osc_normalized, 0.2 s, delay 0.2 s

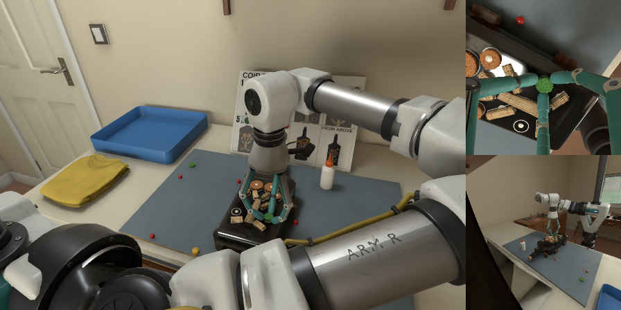R 437 -181 93, 0 0 -100, -100 -8 0, 20, tips 0 -14 199, 15 8 199, -15 9 199. Camera 5 -362 576, 71 44 -55, 48 -87 -7

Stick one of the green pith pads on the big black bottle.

[0.000, 0.000, 0.000, 0.000, 0.000, 0.000, 0.70, 0.000, -0.011, 0.001, 0.011, 0.007, 0.003, -0.006, 0.007, 0.001]
